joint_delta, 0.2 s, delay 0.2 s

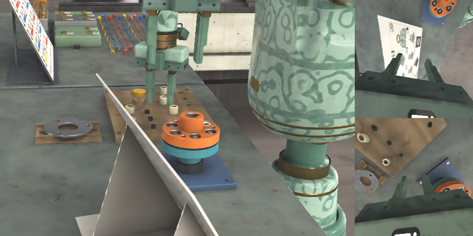R joints 88 10 -100 102 -128 96 2, 371 16 96, 0 1 -100, -88 47 0, 34. L joints 105 74 -83 106 147 -128 -9, 412 387 297, 2 -10 -100, -100 -2 -2, 60. Torso joints 397. Base. Camera 565 1196 515, -18 -91 -36, -98 18 4

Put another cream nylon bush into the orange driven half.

R493608447473528410234500 B500500500
